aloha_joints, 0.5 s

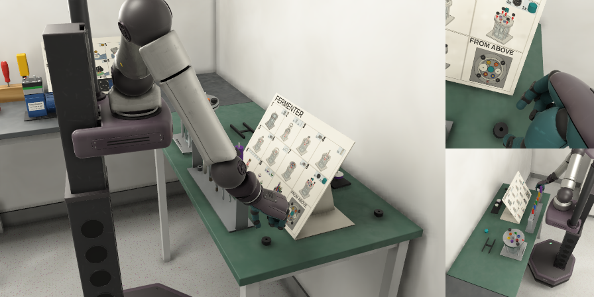R joints 88 58 25 106 54 23 -111, 338 -321 75, 5 27 -96, 99 -17 0, 23, tips 15 20 124, 15 73 125, 7 43 74, -10 40 66, -21 39 59. Torso joints 801. Base. Camera -28 -1142 711, 26 86 -43, 96 -29 0
[1.539, 1.015, 0.435, 1.856, 0.942, 0.406, -1.942, 0.24, 0.015, 0.020, 0.124, 0.015, 0.073, 0.125, 0.007, 0.043, 0.074, -0.010, 0.040, 0.066, -0.021, 0.039, 0.059, 0.801, 0.000, 0.000, 0.000]

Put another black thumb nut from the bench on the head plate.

[1.556, 1.066, 0.456, 1.849, 0.953, 0.366, -1.987, 0.24, 0.015, 0.021, 0.124, 0.015, 0.074, 0.125, 0.006, 0.043, 0.074, -0.010, 0.040, 0.066, -0.021, 0.039, 0.060, 0.801, 0.000, 0.000, 0.000]
